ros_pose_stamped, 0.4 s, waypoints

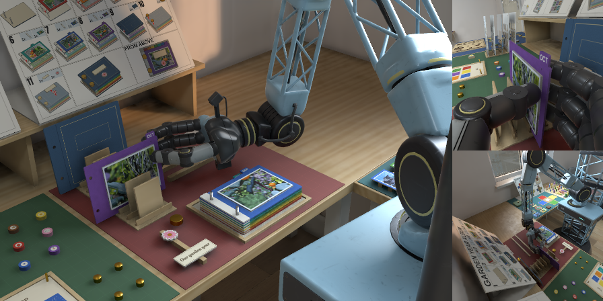R 609 156 93, 24 97 -6, 96 -25 -16, 0, tips 0 4 167, 30 24 177, 0 24 177, -30 25 177. Camera -335 735 747, 68 -54 -50, -62 -78 0
pose: {position: {x: 0.6094, y: 0.1563, z: 0.0933}, orientation: {x: -0.608, y: -0.400, z: -0.503, w: 0.466}}
gripper: {position: 0.0000}
thumb: {thumb_x: 0.0000, thumb_y: 0.0036, thumb_z: 0.1675}
index: {index_x: 0.0303, index_y: 0.0237, index_z: 0.1767}
middle: {middle_x: 0.0000, middle_y: 0.0240, middle_z: 0.1771}
ring: {ring_x: -0.0303, ring_y: 0.0246, ring_z: 0.1769}

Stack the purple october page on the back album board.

pose: {position: {x: 0.6110, y: 0.1422, z: 0.1076}, orientation: {x: -0.608, y: -0.400, z: -0.502, w: 0.467}}
thumb: {thumb_x: 0.0000, thumb_y: 0.0148, thumb_z: 0.1640}
index: {index_x: 0.0303, index_y: 0.0112, index_z: 0.1718}
middle: {middle_x: 0.0000, middle_y: 0.0107, middle_z: 0.1719}
ring: {ring_x: -0.0303, ring_y: 0.0121, ring_z: 0.1722}
